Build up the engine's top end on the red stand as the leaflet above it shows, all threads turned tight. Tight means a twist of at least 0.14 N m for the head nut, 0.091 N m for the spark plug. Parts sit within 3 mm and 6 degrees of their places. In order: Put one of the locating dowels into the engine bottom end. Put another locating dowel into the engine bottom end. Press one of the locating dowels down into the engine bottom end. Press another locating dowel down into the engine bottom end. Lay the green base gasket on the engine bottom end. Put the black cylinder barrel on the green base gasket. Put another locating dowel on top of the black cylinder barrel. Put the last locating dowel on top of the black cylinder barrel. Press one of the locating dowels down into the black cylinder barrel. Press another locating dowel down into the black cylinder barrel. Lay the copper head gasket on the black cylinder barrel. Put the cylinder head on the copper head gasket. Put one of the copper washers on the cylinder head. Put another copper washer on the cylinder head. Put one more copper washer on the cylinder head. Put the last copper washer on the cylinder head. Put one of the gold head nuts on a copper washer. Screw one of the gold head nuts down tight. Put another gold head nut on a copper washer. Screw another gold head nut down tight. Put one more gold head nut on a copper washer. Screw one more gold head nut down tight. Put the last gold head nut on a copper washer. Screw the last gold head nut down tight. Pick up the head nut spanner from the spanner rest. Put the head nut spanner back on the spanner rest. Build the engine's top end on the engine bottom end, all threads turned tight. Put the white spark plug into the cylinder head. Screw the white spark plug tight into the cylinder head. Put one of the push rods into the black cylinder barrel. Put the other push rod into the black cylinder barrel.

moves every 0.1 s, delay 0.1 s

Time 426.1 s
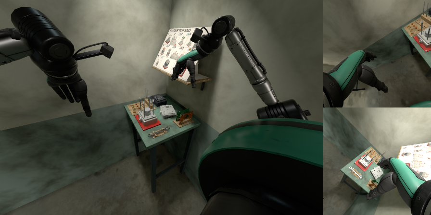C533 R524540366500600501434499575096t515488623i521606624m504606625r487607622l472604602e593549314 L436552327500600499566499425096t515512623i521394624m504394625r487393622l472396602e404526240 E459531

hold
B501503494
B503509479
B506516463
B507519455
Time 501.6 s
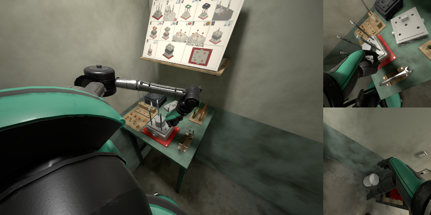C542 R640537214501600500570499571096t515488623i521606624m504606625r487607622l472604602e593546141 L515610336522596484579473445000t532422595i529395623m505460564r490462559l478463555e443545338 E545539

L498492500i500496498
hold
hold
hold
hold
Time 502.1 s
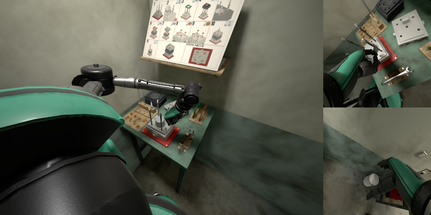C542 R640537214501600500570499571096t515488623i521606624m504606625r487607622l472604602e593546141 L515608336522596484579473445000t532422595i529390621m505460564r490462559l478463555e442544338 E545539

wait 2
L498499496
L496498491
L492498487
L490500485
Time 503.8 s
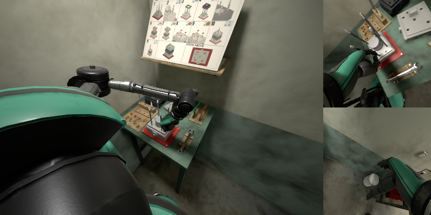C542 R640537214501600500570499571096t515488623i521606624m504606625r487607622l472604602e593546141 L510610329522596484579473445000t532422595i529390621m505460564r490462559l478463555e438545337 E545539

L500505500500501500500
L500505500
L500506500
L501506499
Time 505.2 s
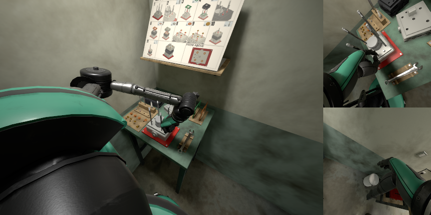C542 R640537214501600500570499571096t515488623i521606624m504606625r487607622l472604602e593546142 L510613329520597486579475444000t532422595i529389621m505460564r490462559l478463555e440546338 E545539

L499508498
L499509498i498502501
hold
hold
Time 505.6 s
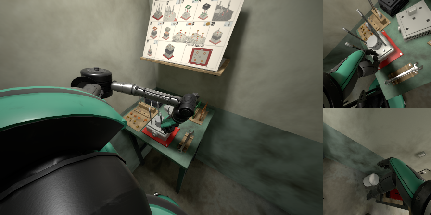C542 R640537214501600500570499571096t515488623i521606624m504606625r487607622l472604602e593546142 L510614329520597486579476444000t532422595i529391621m505460564r490462559l478463555e440546338 E545539

L499508499
L498510499
L498511499i498501501
L498511499
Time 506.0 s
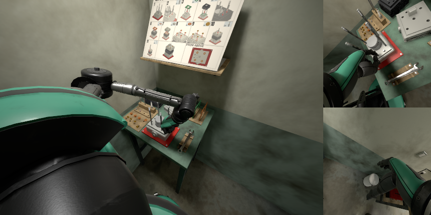C542 R640537214501600500570499571096t515488623i521606624m504606625r487607622l472604602e593546142 L510614330520597487579476443000t532422595i529391621m505460564r490462559l478463555e440546338 E545539

hold
hold
L499511499
L499512499i499501501
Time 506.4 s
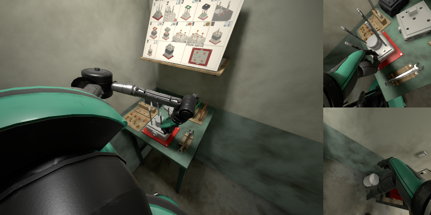C542 R640537214501600500570499571096t515488623i521606624m504606625r487607622l472604602e593546142 L510614330520597487579477443000t532422595i528390621m505460564r490462559l478463555e440547338 E545539

L499513499
hold
L499513500i500503502
L500512500
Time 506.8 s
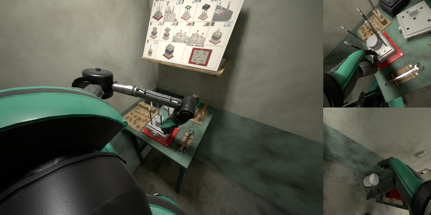C542 R640537214501600501570499571096t515488623i521606624m504606625r487607622l472604602e593546142 L510615330519597488579478443000t532422595i528387621m505460564r490462559l478463555e440547338 E545539

Li501503502
Li501503501
L499512500i501505502
Li501506502
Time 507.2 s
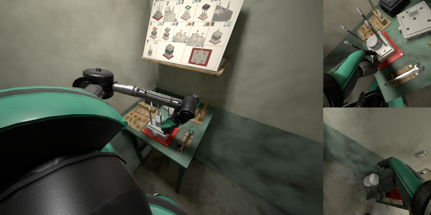C542 R640537214501600501570499571096t515488623i521606624m504606625r487607622l472604602e593546142 L510615330519598489579478443000t532422595i528386621m505460564r490462559l478463555e441547338 E545539

L500513499i501505502
L501514499e496499499
L502515499i501505502
L502515499i500507502
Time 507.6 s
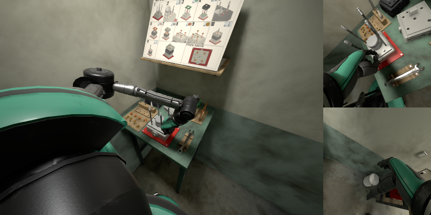C542 R640537214501600501570499571096t515488623i521606624m504606625r487607622l472604602e593546142 L510615330518598489580479443000t532422595i529386620m505460564r490462559l478463555e441547339 E545539

L501515499
Li500511504
Li500510504
hold
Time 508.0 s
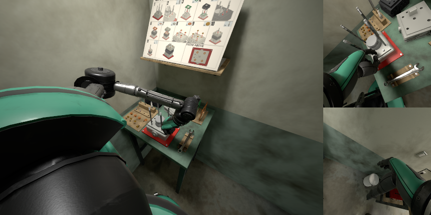C542 R640537214501600501570499571096t515488623i521606624m504606625r487607622l472604602e593546142 L510616330518598490580479443000t532422595i530385619m505460564r490462559l478463555e442547339 E545539

Li499510504
Li498511504
L500512498i498512505
L500511498i497513505
L501508497
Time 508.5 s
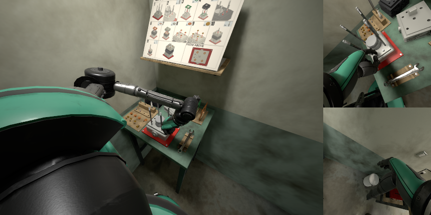C542 R640537214501600501570499571096t515488623i521606624m504606625r487607622l472604602e593546142 L510616330518598489580479443000t532422595i531386619m505460564r490462559l478463555e442547339 E545539

L501507497i496514506
L501505497
L502503496i496515506
L502502495i496517506
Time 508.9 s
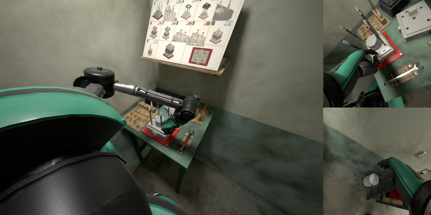C542 R640537214501600500570499571096t515488623i521606624m504606625r487607622l472604602e593546142 L510615329519597488579478443000t532422595i530387620m505460564r490462559l478463555e442546338 E545539

L502501495i496517505
L502501495i496516505
L503500495i496517505
L503498495i496516505
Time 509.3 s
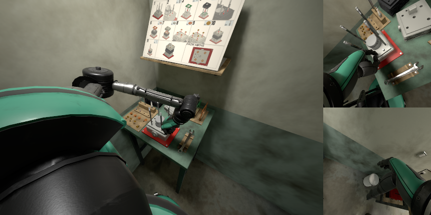C542 R640537214501600500570499571096t515488623i521606624m504606625r487607622l472604602e593545141 L511614328520597486579476444000t532422595i530388621m505460564r490462559l478463555e441546337 E545539

L502495496
L500491499i497514504
L497485504i501496499
L496485506i502491497
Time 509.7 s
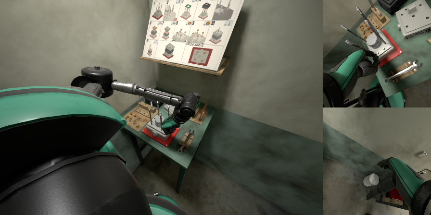C542 R640537214501600500570499571096t515488623i521606624m504606625r487607622l472604602e593546142 L511612327521596484579474444000t532422595i526404626m505460564r490462559l478463555e440545338 E545539

L496488505i502491497
Li502492497
Li501494498
L500500500
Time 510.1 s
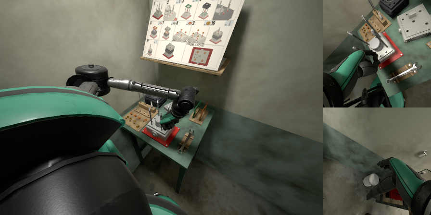C542 R640537214501600500570499571096t515488623i521606624m504606625r487607622l472604602e593546141 L510608329522596484579473444000t532422595i528394623m505460564r490462559l478463555e438544337 E545539

hold
hold
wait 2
L504500496
L509500491
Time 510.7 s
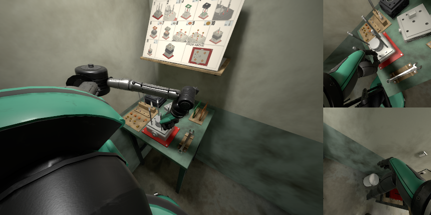C542 R640537214501600500570499571096t515488623i521606624m504606625r487607622l472604602e593546141 L510608329522596484579473444000t532422595i529390621m505460564r490462559l478463555e438543337 E545539

L516500484
L519500481
L517500483e526502504
L513500487
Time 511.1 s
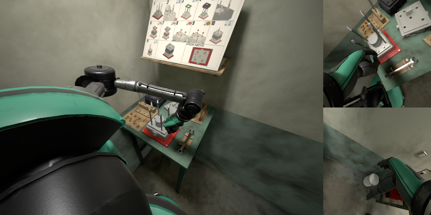C542 R640537214501600500570499571096t515488623i521606624m504606625r487607622l472604602e593546141 L515608324521596484579473444000t532422595i529390621m505460564r490462559l478463555e445545339 E545539

L507499493
hold
hold
hold
